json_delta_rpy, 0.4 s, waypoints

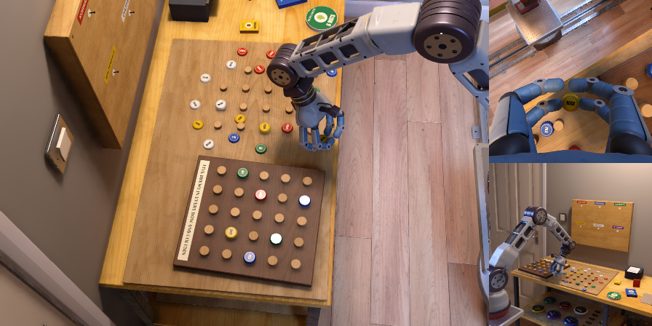R 775 -61 60, -44 25 -86, 50 87 0, 5, tips 18 -15 126, 18 5 124, -18 20 131, -18 -20 131. Base. Camera 821 720 1370, 11 -47 -88, -99 -11 -6

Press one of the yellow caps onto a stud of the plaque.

{"arm": {"position": {"x": 101.4, "y": 77.1, "z": 11.9}, "thumb": {"thumb_x": 0.0, "thumb_y": -0.1, "thumb_z": 0.0}, "index": {"index_x": 0.0, "index_y": -0.6, "index_z": -0.5}, "middle": {"middle_x": 0.0, "middle_y": -15.8, "middle_z": -8.3}, "ring": {"ring_x": 0.0, "ring_y": 16.1, "ring_z": -8.4}}}
